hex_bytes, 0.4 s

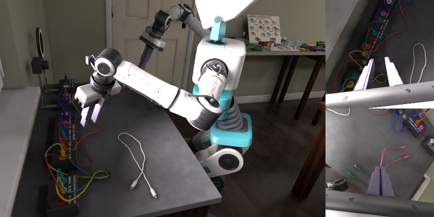R -73 416 1215, -34 94 -5, -75 -24 62, 3. L -208 449 705, -32 91 28, 65 0 76, 30. Base. Camera 1370, 4 47 88, 100 -9 0

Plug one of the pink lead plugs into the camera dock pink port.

92C90448D6629AE891FFF800800800800800800C34800800800
